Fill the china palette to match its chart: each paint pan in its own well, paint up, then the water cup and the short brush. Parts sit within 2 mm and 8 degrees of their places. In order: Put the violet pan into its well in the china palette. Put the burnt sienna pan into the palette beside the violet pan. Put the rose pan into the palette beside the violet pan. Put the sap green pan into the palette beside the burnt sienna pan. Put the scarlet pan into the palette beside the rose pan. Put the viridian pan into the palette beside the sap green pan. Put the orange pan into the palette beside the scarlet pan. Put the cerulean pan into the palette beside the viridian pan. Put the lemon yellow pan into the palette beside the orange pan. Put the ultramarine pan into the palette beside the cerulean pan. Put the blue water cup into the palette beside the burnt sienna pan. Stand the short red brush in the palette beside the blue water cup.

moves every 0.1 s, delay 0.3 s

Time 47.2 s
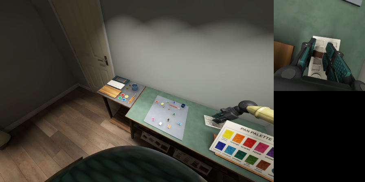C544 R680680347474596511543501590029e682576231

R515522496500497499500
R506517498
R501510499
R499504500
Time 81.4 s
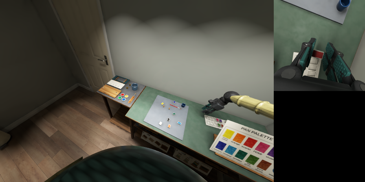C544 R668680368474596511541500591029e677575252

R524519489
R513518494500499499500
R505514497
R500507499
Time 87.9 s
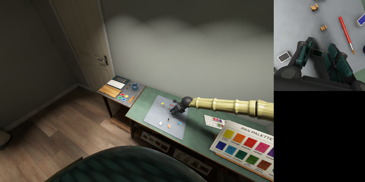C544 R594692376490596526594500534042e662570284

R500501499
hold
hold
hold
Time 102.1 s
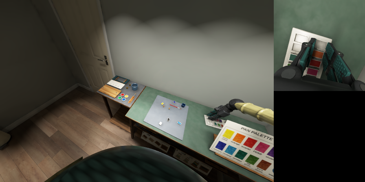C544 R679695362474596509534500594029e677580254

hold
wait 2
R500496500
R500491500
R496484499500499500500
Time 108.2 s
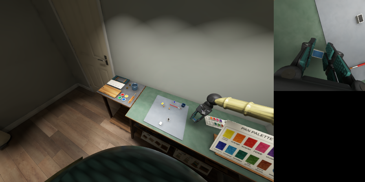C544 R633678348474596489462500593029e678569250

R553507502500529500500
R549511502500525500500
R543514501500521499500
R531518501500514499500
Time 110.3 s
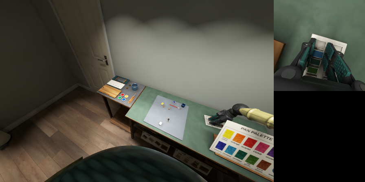C544 R675693350474596510535500594029e681577241

hold
R499501500
hold
hold
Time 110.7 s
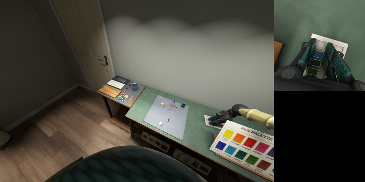C544 R675694350474596510535500594029e681578241

R499500500499500500513
hold
hold
hold
R499496500
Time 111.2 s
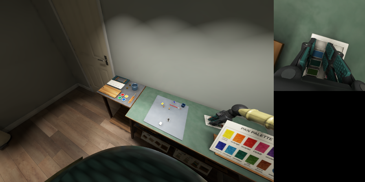C544 R675695350474596509535501594036e680578242

R500491500
R496484502
R490476506500501500500
R479475511500502500500
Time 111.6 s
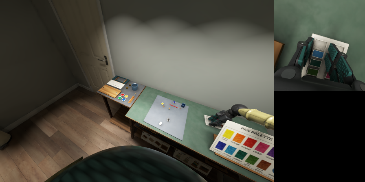C544 R674694350474596509535501594042e680577241

R467478518500502500500
R458484524500503500500
R454489527500505500500
R453494525500507500500
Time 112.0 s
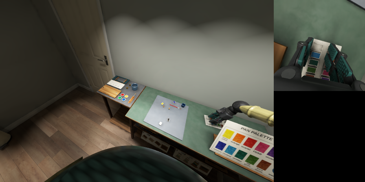C544 R668685353474596510537500593042e680572243

R453496526500508501500
R455497526500508501500
R453498527500508500500
R453499526500508500500
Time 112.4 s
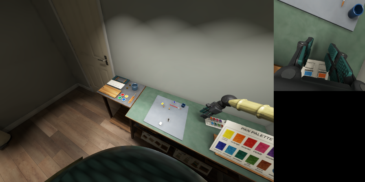C544 R649681364476596512545500590042e677569254

R453499526500508500500e485498533
R453499526500508500500
R453500526501508500500
R454500526501508500500
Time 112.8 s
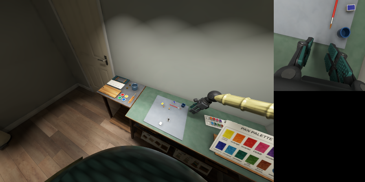C544 R629680376477596515555501583042e671567268

R454500526500508500500
R453500526500508500500
R454501525500508500500
R454502525500508500500
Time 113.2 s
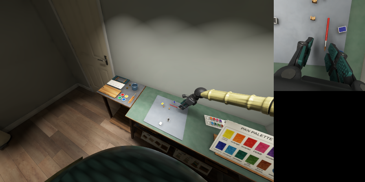C544 R609680388479596518565500576042e662565284

R454504526501507500500
R456507525501506500500
R461510522500504500500
R469513517500503500500
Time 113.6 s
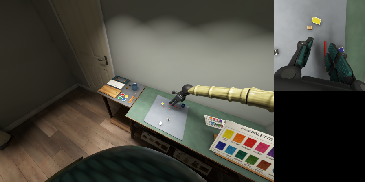C544 R590681399481596520574500568042e649564300

R478515512
R487514507
R494511503
R498507501
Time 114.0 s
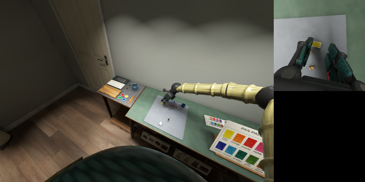C544 R574686408483596520577501563042e638568310

hold
hold
hold
hold
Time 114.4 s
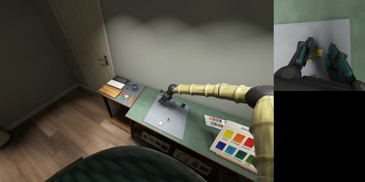C544 R572690409483596521577500563042e637570312

hold
R501500499
hold
R500500500
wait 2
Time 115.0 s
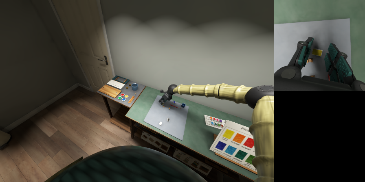C544 R572690409483596521577500563042e637570312

R499501500500499500500
R499503499500497500500
R499505499500497500500
R499507500500497500500
R499507500500497500500
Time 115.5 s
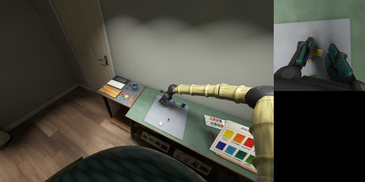C544 R572691409482596521577500564042e637571312

R499507500
R500505500
R500504499
hold
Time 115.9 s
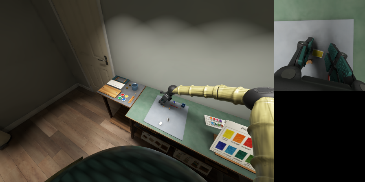C544 R572694409481596520574500568042e637574312

hold
hold
R499500500500500500483
hold
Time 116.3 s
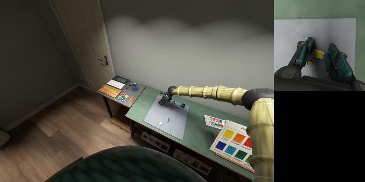C544 R572695409481596520574500568042e637574312

hold
hold
R500496500
R500491500500500500494
R504482499
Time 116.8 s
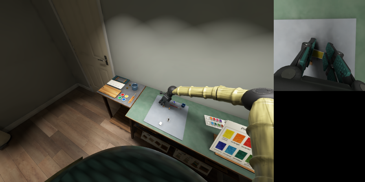C544 R571695409481596520574500568029e636574312

R511474496500499500500
R522471491500498500500
R535475484500497500500
R545481481500496501500
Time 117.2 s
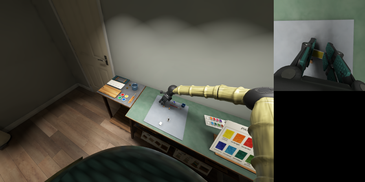C544 R573690408481596520574500568029e639570310

R548488479500494501500
R550493479500493500500
R549496479499493500500
R550498479499492500500
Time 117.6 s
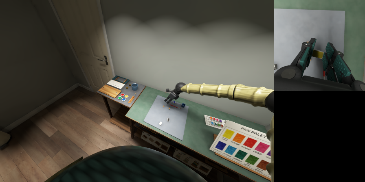C544 R589680402480596520570500571029e652566296

R550499479500492500500
R551500478500492499500
R550500478500492499500
R550500479500492500500
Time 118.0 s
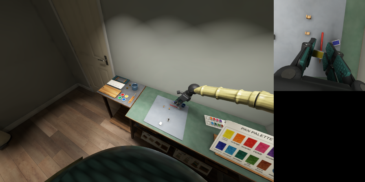C544 R613678391477596517560501580029e664568281

R549500479500492500500
R549501478500492500500
R549502478500492500500
R549503479500492499500
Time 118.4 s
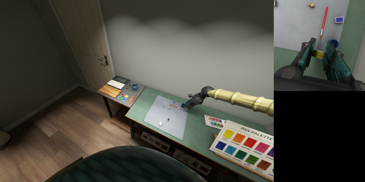C544 R632678383476596514551500586029e671570268

R550505479499493499500
R547509480499494499500
R541514482500495500500
R534517486
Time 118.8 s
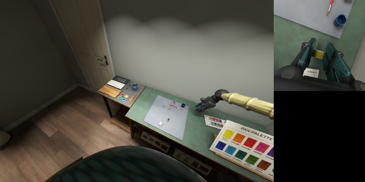C544 R654679373474596511540500592029e676573257

R523519490500499499500
R512516495500499499500
R504512498
R500507499
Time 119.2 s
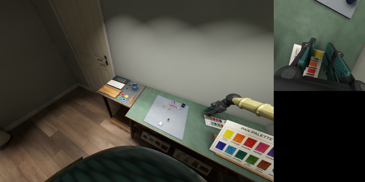C544 R671686366473596509535501594029e677578253

hold
hold
hold
hold
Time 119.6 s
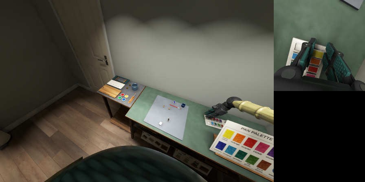C544 R673691365474596509534501594029e677580253

hold
R499499501
R498499501
hold
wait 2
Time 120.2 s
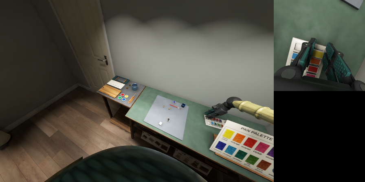C544 R673691365474596509534500594029e677580254

R500501500
R500502500
R500503500500501500500
R500504500
R500504500
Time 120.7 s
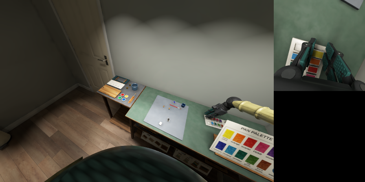C544 R673691365474596509534500594029e677580254

R500504500
R499504500
R499503500
R499502500
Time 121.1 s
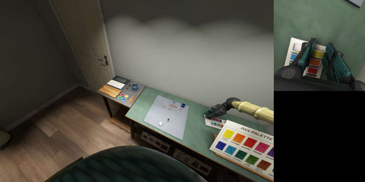C544 R673693365474596509535500594029e677581254

R499502500
hold
hold
R500500500500500500513
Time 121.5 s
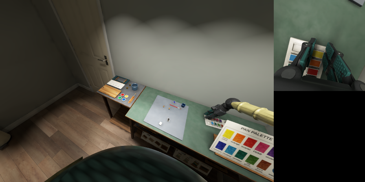C544 R673694365474596509535501594029e676582255

hold
hold
hold
R499498500
R499494500
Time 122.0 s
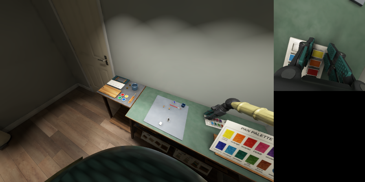C544 R673695365474596509535501594042e676582255

R498488501
R493480504
R487475509
R476475517500499500500
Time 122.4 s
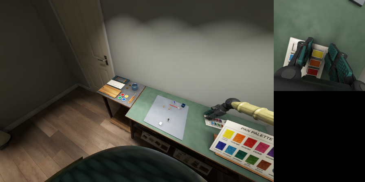C544 R673693365474596509535501594042e677580254

R465480524500498500500
R458486529500497500500
R456491531500497500500
R457495530500497500500
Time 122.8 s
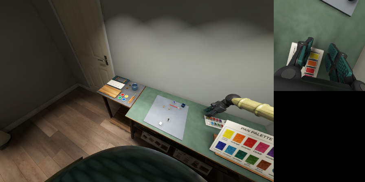C544 R666684370474596509534500594042e675576258

R458496530500497500500
R457498530500497500500
R456500530500497500500
R456501530500497500500
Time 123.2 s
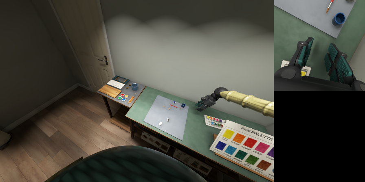C544 R648680383474596508530500595042e669574272

R456502530500497500500
R457504530500497500500
R458505530501497500500
R461508527501497500500
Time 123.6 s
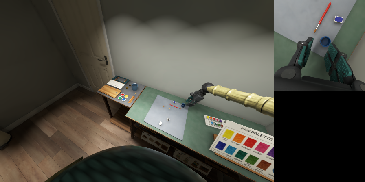C544 R629680397473596506525501597042e660576287

R467512522
R476515517
R484515512
R492513505
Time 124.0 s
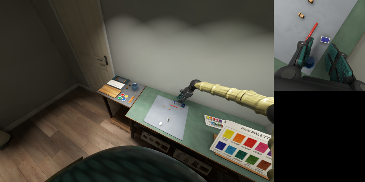C544 R612683409473596505521501598042e650580300

R497509502
R500504500
R500501500500499500500
hold
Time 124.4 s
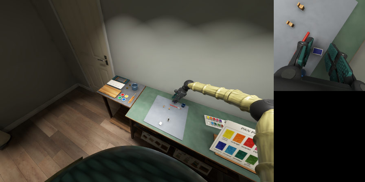C544 R606689413473596505521501598042e645584304

R499499500500500500500
hold
R499501499500499500500
R499503499
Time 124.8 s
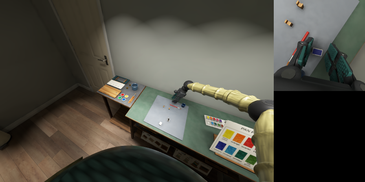C544 R606690413473596505520501598042e645584304

R498505500500498500500
R498507500
R499508499500499500500
R500507500500499500500
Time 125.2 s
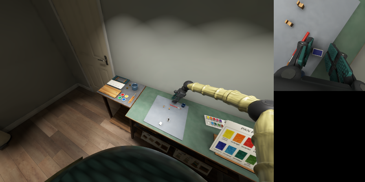C544 R606691413473596505519501598042e645585304

R500505500
R499503500
R499501500
hold
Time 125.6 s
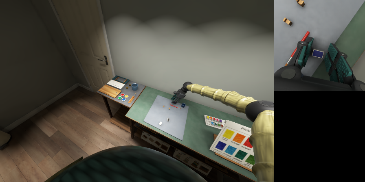C544 R605694413472596504517501598042e644587305

hold
hold
hold
R500500500
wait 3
R500500500500500500483
hold
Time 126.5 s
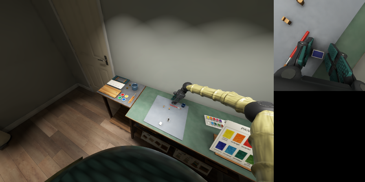C544 R605695413472596504517501598042e644588305

hold
hold
hold
R499499500500500500494
R499496500
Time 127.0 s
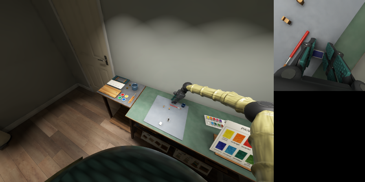C544 R606695413472596504517501598029e644588305

R499491500
R503482497
R509473492
R518471483500501500500
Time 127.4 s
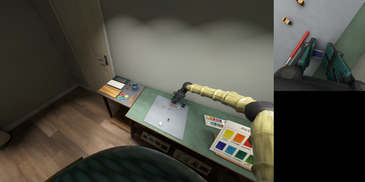C544 R605693413472596504517501598029e644587304

R528475472500502500500
R535482465500502500500
R539488463500503500500
R539494463499503501500
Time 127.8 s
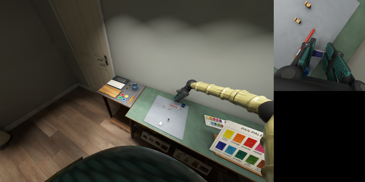C544 R613682406473596505519500598029e653578296

R540496463499504501500
R540497461499504500500
R540498461500503500500
R539500462500503500500
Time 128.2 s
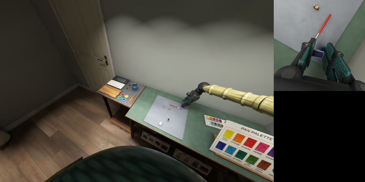C544 R630679390473596507524500597029e666574278

R540502462499504500500
R539504463499504500500
R539506463499503500500
R536509464500503500500
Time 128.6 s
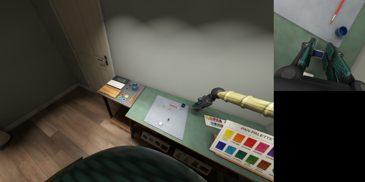C544 R647679373473596508529500596029e675573260

R534512467500503499500
R527516474
R518519482499501500500
R509517490
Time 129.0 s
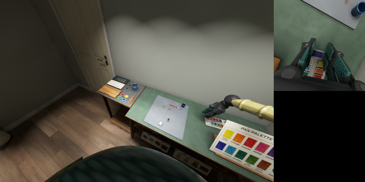C544 R665684356474596510534500594029e680574244

R504513496
R500507499
R499502501
hold
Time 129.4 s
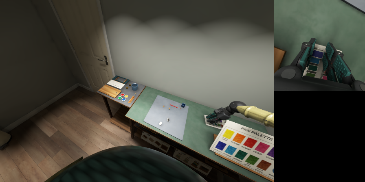C544 R669691352474596509535501594029e680577241

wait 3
R499500500
R499502500
R499504500
R499504500
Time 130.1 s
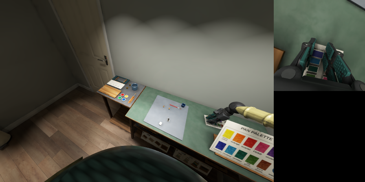C544 R669691352474596509535501594029e680577242

R499504500
R499504500
R500503500
R500503500
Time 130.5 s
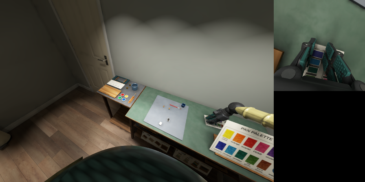C544 R668692352474596509535501594029e680578242

R499502499
R499502500
hold
hold
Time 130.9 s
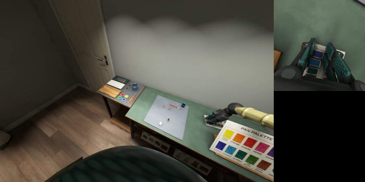C544 R668694352474596509535501594029e680579243

hold
R499499500500500500515
hold
hold
hold
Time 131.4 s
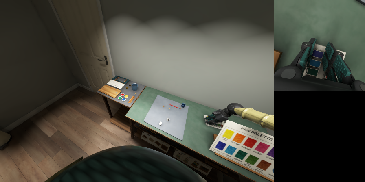C544 R668695352474596509535501594029e680579243

R500496500
R500490500
R497481502
R492471507
